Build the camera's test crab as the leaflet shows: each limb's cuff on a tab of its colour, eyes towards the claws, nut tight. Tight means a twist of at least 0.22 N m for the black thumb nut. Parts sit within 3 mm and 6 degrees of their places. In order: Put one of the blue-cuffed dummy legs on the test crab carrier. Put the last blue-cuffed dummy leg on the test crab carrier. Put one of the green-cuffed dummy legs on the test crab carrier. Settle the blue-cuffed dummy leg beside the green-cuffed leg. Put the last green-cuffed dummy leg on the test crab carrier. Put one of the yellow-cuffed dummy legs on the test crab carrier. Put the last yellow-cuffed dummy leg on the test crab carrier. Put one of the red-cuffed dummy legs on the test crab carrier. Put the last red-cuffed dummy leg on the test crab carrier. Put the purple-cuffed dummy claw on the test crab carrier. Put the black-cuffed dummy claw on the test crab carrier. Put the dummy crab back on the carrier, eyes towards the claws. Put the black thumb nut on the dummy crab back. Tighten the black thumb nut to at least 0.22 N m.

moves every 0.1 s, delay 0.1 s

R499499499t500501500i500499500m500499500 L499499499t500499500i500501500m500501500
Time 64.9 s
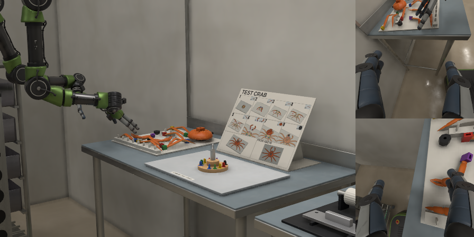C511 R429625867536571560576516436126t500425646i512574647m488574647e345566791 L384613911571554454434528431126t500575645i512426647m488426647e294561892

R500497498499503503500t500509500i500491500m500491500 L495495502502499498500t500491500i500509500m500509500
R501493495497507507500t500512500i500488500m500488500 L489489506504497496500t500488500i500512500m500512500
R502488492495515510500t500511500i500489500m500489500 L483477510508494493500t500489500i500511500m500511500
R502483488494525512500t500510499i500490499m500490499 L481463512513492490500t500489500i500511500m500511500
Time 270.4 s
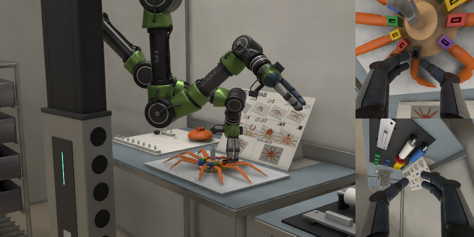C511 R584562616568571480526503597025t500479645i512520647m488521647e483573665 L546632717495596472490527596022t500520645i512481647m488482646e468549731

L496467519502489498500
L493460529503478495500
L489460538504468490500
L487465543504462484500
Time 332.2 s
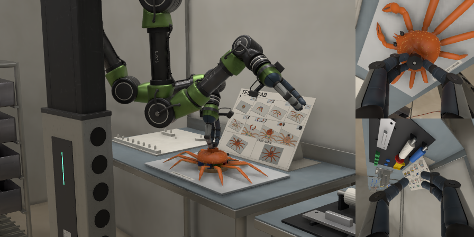C511 R584562616568571480526503597025t500479645i512520647m488521647e483573665 L528613716504599510462511408026t500524644i512480646m488482646e446564738

L500498499499463500500
L499499499500445500500
L499499499500442500500
L499499499499452500500
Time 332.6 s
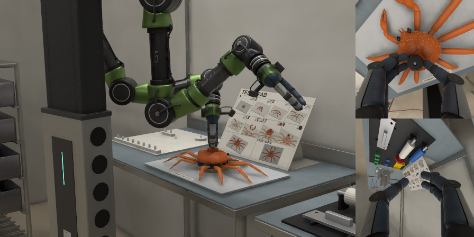C511 R584562616568571480526503597025t500479645i512520647m488521647e483573665 L528613716500599511503511401029t500526644i512479646m488479646e444565738

L499499499499464499500t500498500m500502499
L499500500499472499500
L499500500500475499500t500498500
L499500500500476499500t500498500
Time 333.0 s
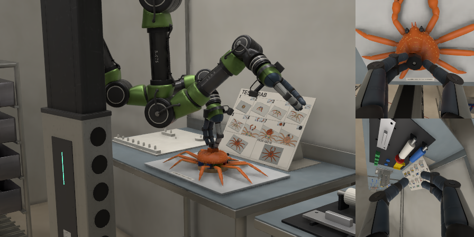C511 R584562616568571480526503597025t500479645i512520647m488521647e483573665 L528613716495600509545510411028t500525644i512478646m488480646e438567738

L499499500500467500500
L499499501500452500500t500497499
L499499500500450500500t500496500i500503500m500503500
L499499500500463499500t500484494i500513496m500513496
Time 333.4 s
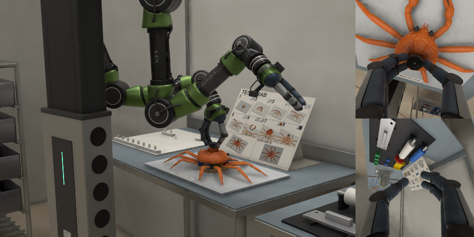C511 R584562616568571480526503597025t500479645i512520647m488521647e483573665 L528613716491599506577511437028t500524644i512479646m488479645e435568738

L499499500500489499500t500473488i500522492m500521492
L498499500500515499500t500471486i500524490m500523491
L498499500500538500500t500473487
L497499499500555500500t500475489i500521492m500520493
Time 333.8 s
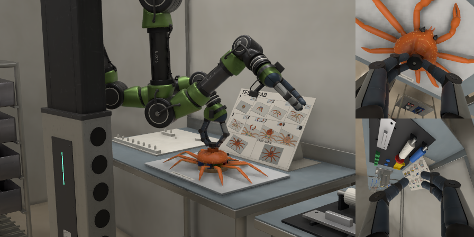C511 R584562616568571480526503597025t500479645i512520647m488521647e483573665 L528613716492599505584510446022t500521643i512481646m488482645e434569738

L497499499500567500500t500477490i500519492m500518493
L497499500500573500500t500478491i500518493m500517494
L497499500500575500500t500479492i500517494m500515494
L497499500499575500500t500480492
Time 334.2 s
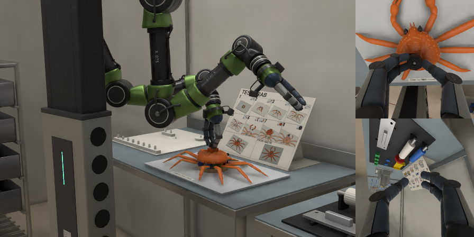C511 R584562616568571480526503597025t500479645i512520647m488521647e483573665 L528613716498599511525511404022t500521644i512481646m488482645e439567738

L498499500499563500500t500490497i500509498m500508498
L498499500499541501500t500500499i500501500m500501500
L498499500499513501500t500501500i500499500m500499500
L499499499500486501500t500502500i500498500m500498500
